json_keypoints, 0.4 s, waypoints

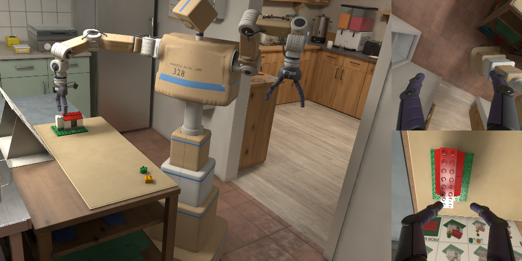R 379 -576 130, 0 0 -100, 52 86 0, 54, tips 0 -36 146, 0 35 146. L 300 500 383, 0 0 -100, 0 -100 0, 126, tips 0 75 146, 0 -74 147. Base. Camera 1818 657 831, -87 -31 -38, -36 93 9
{"right": {"points": [378.3, -575.6, 249.8, 359.5, -607.6, 129.8, 397.7, -544.3, 129.7], "thumb": [0.0, -35.7, 146.1], "index": [0.0, 34.8, 146.5]}, "left": {"points": [299.9, 500.0, 503.1, 299.7, 427.1, 383.0, 299.8, 573.2, 383.1], "thumb": [0.0, 74.5, 146.0], "index": [0.0, -74.1, 146.5]}, "base": [0.0, 0.0, 0.000]}

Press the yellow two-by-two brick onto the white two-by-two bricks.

{"right": {"points": [417.9, -429.7, 242.7, 410.6, -466.3, 122.8, 425.3, -394.0, 122.5], "thumb": [0.0, -35.8, 146.2], "index": [0.0, 35.3, 146.1]}, "left": {"points": [300.5, 500.8, 502.5, 300.3, 427.7, 382.5, 300.3, 573.8, 382.5]}, "base": [-0.1, -0.2, 0.000]}
